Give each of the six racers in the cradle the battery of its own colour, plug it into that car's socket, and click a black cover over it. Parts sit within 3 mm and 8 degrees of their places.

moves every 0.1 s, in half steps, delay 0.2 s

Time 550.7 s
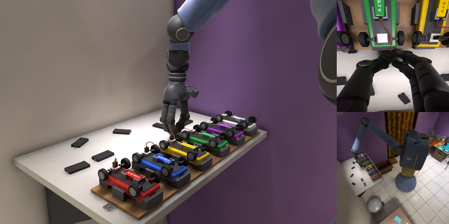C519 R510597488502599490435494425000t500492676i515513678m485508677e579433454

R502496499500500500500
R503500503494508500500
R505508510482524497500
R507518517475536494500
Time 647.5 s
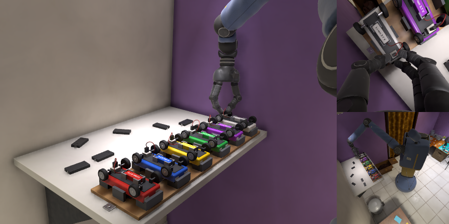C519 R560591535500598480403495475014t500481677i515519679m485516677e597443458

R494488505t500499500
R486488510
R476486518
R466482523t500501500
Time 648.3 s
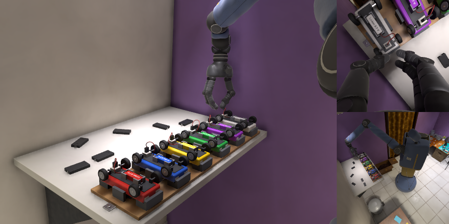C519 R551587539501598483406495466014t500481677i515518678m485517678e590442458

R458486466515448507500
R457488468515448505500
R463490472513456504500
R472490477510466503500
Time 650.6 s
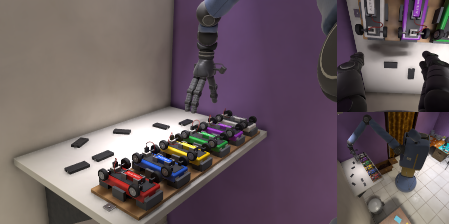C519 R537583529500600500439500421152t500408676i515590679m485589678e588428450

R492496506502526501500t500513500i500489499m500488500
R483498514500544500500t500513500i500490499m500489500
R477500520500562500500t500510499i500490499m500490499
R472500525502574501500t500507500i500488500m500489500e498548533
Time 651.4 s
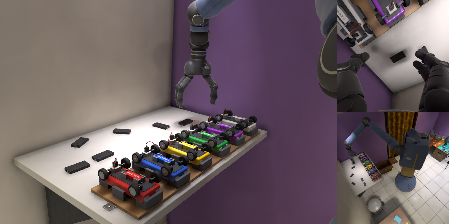C519 R529583537500600501401500486116t500428677i515566678m485566678e590440457

R470512524500582500500t500508500i500488500m500488500
R475530520502572501500t500509500i500488500m500488500
R485556514502556501500t500509500i500488495m500488497
R492564506502536501500t500509500i500488490m500488491
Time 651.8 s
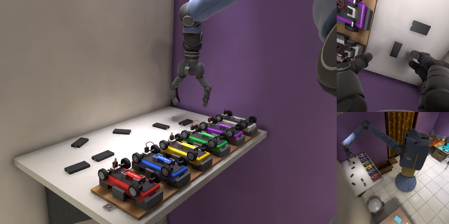C519 R523587543500600500410500544092t500437677i515552678m485552678e590452464

R498552501502520501500t500509500i500487483m500488485
R502530499t500509500i500490487m500489485
R503510497t500512493i500496492m500497492
R501498496500500500500t500512489i500498498m500497496
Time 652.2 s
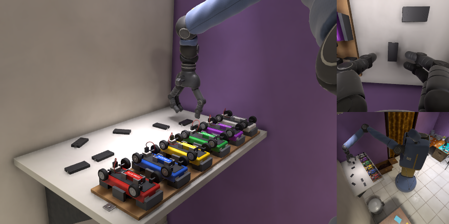C519 R522599544500600501420500559062t500449677i515534662m485535663e590461468

Rt500512484i500499499
Rt500510490i500499499m500499498
Rt500498500m500500499
Rt500499500m500499500
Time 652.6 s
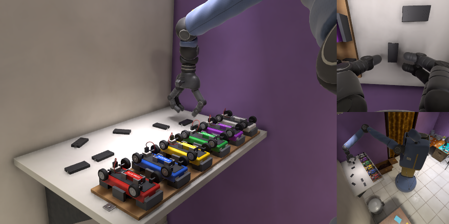C519 R522599544500600501420500559046t500465661i515533660m485533660e590461468

R503504497t500501496m500499500
R503524497t500504498i500498500m500498500
R501542498t500500499i500500501m500499500
R500546500t500502499i500498500m500498499
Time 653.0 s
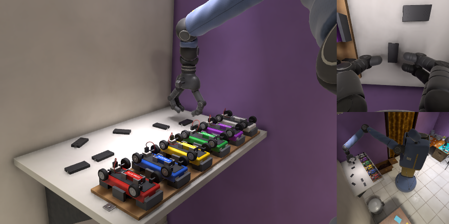C519 R522601543500600500420500559046t500464660i515533660m485533660e589462468

R502536499t500507496i500495498m500495498
R503518497t500500499i500500499m500499500
Rt500500499i500502501m500502501
Ri500503501
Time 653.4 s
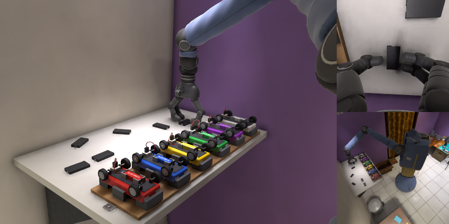C519 R522609544500600500420500559039t500468658i515529659m485529659e588467470

hold
Rt500506500i500495500m500495500
Rt500507500i500495500m500495500
Rm500495500
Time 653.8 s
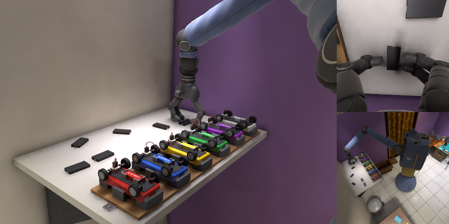C519 R522609544500600501420500559042t500467658i515531660m485532660e588467470

Ri500495500m500495500
Rt500502500i500495500m500495500
Ri500495500m500495500
Rt500503500i500495500m500495500
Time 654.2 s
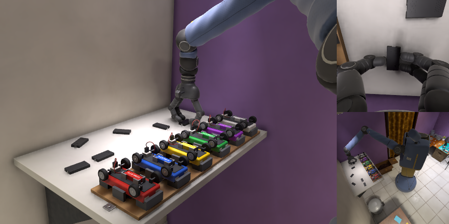C519 R522609544500600501420500559029t500473658i515525660m485525660e588467470

Rt500503500i500495500m500495500
Rt500499500i500499500m500499500
Rt500501499i500499499m500499499
Rt500502498m500498498
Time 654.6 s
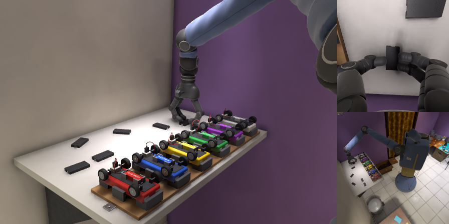C519 R522609544500600501420500559025t500474659i515521660m485521660e588467470

Rt500504499i500497499m500497499
R502490499
R506466495500496500500
R516440490500488500500
R535418481500472500500t500505498i500496499m500496499
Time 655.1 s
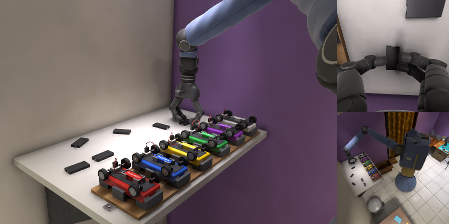C519 R522605543500600501418500558024t500474659i515521660m485521660e589465469

R554408475500456500500e522422463
R568408468500442500500
R578418463498434499500t500507497i500495498m500495498
R590440458498424499500
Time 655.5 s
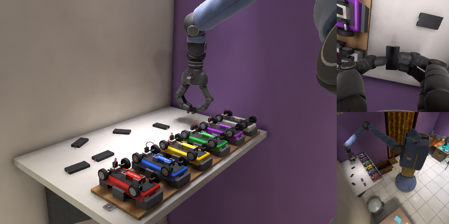C519 R534587538500600502403500526024t500474659i515521660m485521661e596447460

R601462456498416499500t500508496i500494497m500494497
R606482453498410499500
R604496452498410499500
R599508455499414498500
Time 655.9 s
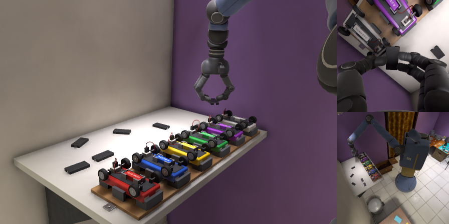C519 R552581530500600501404500472024t500474659i515521660m485521661e604430447

R588512460499424498500
R566516470498444499500
R541514481500464500500
R519508491500482500500
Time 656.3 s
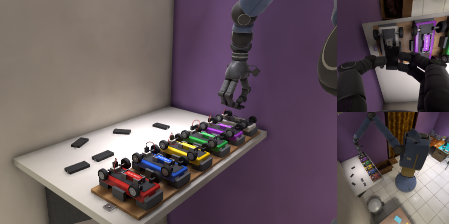C519 R572584521500600500435500424024t500474659i515521660m485521660e606422440

hold
R499496498
hold
hold
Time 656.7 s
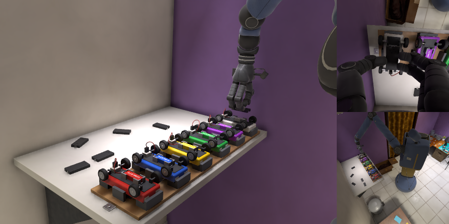C519 R573585521500600500439500421024t500474659i515521660m485521660e606422440

hold
R498498499
hold
hold
R499498498
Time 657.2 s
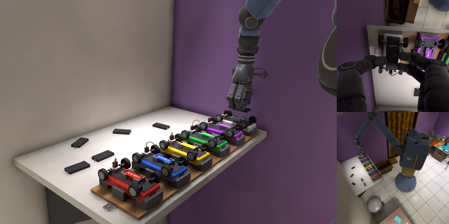C519 R573585521500600500439500421024t500474659i515521660m485521660e606422440

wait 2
R498508499500502500500
R497524503
R494532505500502500500
R495530503
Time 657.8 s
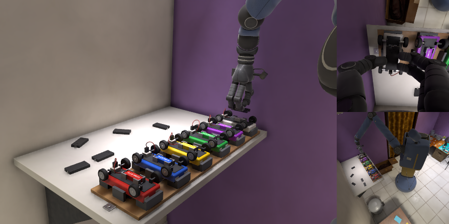C519 R573587521500600500438500421024t500474659i515521660m485521660e606424442

R498522499
R501510498
R501504498
R501502498
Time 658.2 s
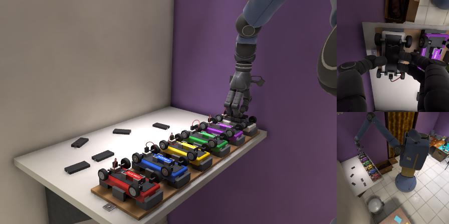C519 R572593522500600500438500422024t500474659i515521660m485521660e605427445

R501502498
hold
hold
hold
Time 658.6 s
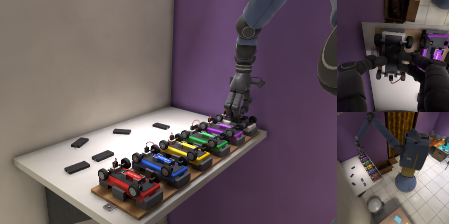C519 R572594522500600500438500422024t500474659i515521660m485521660e605428445

R499502498
R499510498
R498512499
R498516499
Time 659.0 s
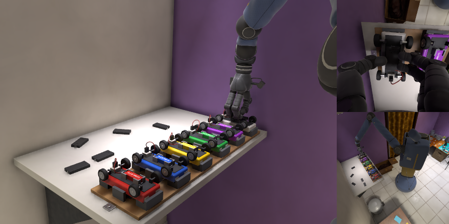C519 R572595522500600500438500422024t500474659i515521660m485521660e605428446

R500518500
R499520498
R498520499
R498518499
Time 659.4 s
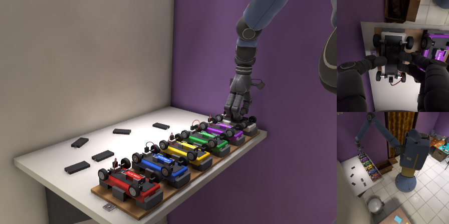C519 R572595522500600501438500422025t500474658i515521659m485521659e605429446

R498508499
R498498499
hold
R499498498
hold
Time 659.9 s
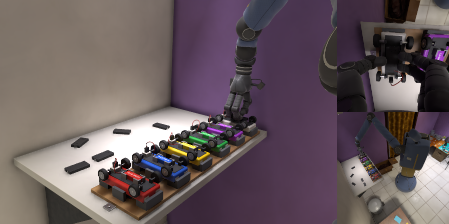C519 R572595522500600500438500422024t500475658i515522659m485522659e605428446

hold
R498496499t500504499i500497499m500496499
R498494499t500500499i500500499m500500499
Rt500498500i500502500m500502500
Rt500497500i500503500m500503500
R499492498t500495500i500505500m500505500
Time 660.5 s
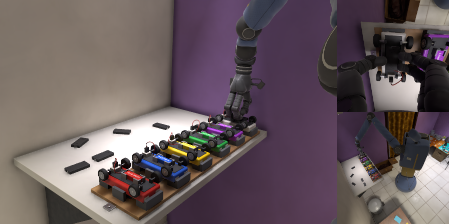C519 R572595522500600500438500422024t500474659i515521659m485521660e605428446

R501488496t500492500i500510500m500510500
R501478496t500494500
R496466499
R477454501
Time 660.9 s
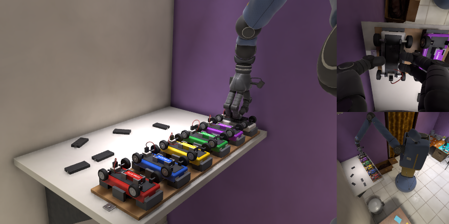C519 R572593522500600500438500422038t500468658i515528659m485528660e606427444

R453454502e469488499
R419472505500498500500e453504517
R395496508500496500500
R384510511500494500500i500500501
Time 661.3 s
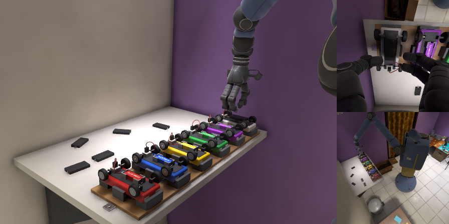C519 R562585523500600501438500421044t500466659i515532659m485532660e601423443

R384510511
R386506509500496500500
R385506507500496500500
R384506509502496501500
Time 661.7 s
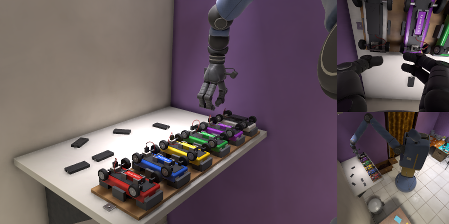C519 R541587525500600500440500420044t500466659i515532660m485532660e589428450

R386508509502494501500
R386508509
R388510510499496502500e426550532
R401522510501496502500
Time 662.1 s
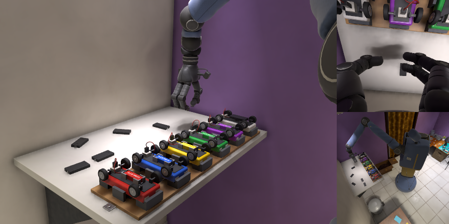C519 R516588527501600500444501417044t500466659i515532660m485532660e575436456

R419536505501496502500
R453542502
R483536501502498501500
R498520499
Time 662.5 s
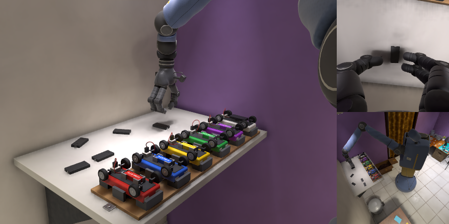C519 R496596530501600500445500416044t500466659i515532660m485532660e563445461

hold
hold
hold
hold
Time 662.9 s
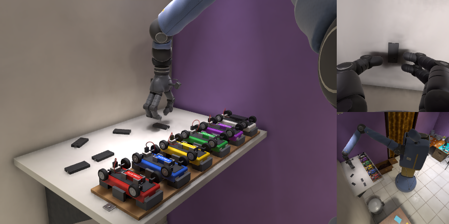C519 R495599530500600501446501416044t500466659i515532660m485532660e562447462

hold
hold
R505496497
hold
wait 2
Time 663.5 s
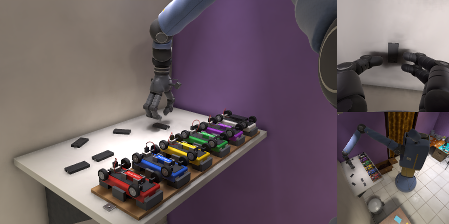C519 R496599530500600501446501416044t500466659i515532660m485532660e563447462

R501520498
R502542499
R502550501
R502538501
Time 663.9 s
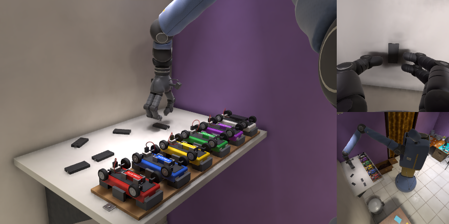C519 R495602529500600501446501416044t500466659i515532660m485532660e562450464

R501520496
hold
hold
R502496499
